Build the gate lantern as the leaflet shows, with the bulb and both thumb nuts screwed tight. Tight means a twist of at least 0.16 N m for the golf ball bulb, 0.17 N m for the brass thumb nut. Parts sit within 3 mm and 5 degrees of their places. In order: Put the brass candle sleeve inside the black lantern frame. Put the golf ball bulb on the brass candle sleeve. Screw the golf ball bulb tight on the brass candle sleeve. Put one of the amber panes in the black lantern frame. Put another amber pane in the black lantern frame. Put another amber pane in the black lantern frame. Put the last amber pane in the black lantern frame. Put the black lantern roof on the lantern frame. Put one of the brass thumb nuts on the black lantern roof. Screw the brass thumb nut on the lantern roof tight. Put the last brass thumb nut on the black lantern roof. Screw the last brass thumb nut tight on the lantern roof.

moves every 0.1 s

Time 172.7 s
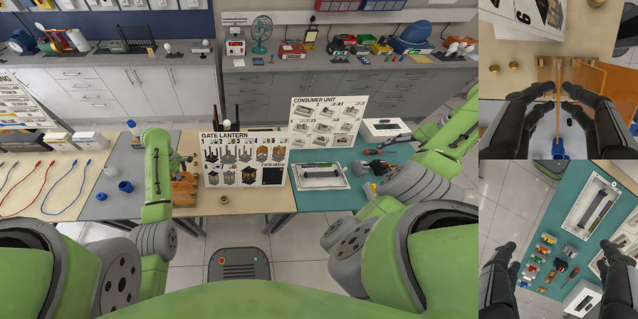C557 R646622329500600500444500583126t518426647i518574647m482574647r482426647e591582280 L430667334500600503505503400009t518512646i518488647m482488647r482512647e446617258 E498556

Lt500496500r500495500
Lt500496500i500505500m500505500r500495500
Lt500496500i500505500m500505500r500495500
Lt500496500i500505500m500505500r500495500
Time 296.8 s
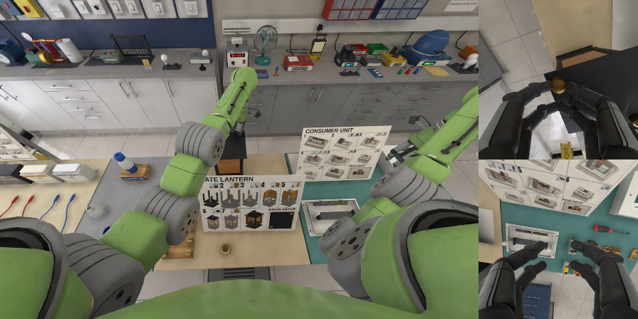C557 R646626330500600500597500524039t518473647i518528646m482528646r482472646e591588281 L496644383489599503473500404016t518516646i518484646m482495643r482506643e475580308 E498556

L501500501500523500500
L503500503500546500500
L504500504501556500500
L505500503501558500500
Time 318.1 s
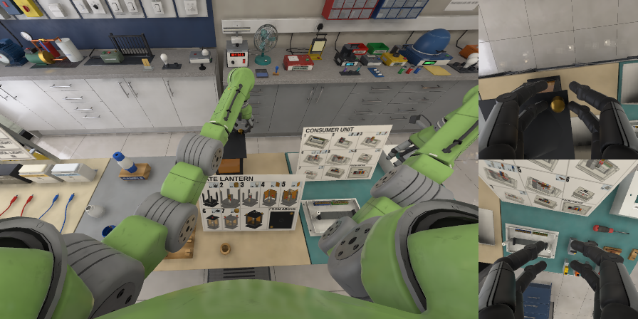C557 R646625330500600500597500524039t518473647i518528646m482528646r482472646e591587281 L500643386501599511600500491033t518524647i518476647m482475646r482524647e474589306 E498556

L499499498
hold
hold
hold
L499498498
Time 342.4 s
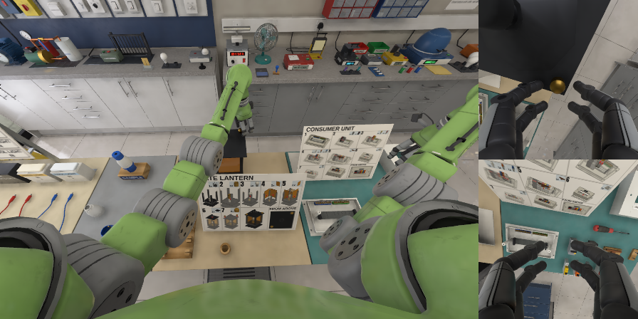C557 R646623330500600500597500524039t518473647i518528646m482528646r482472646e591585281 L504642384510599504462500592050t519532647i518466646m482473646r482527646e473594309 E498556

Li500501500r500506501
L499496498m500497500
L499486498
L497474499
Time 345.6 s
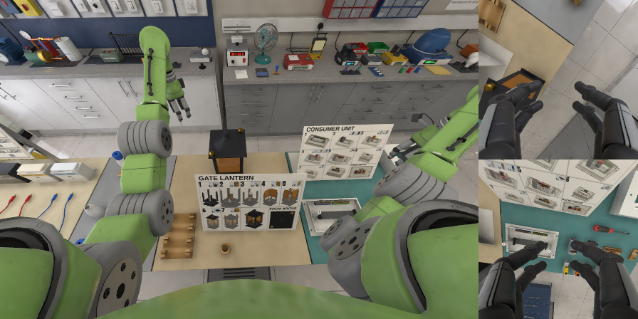C557 R646623330500600500597500524039t518473647i518528646m482528646r482472646e592585281 L435619383500600500444500583050t519533647i518466646m482467646r482533647e442579309 E498556

hold
hold
hold
hold
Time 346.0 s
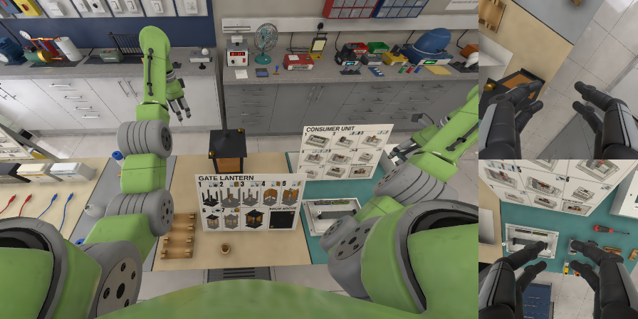C557 R646623330500600500597500524039t518473647i518528646m482528646r482472646e592585281 L435619383500600500444500583050t519533647i518466646m482467646r482533647e442579309 E498556

done
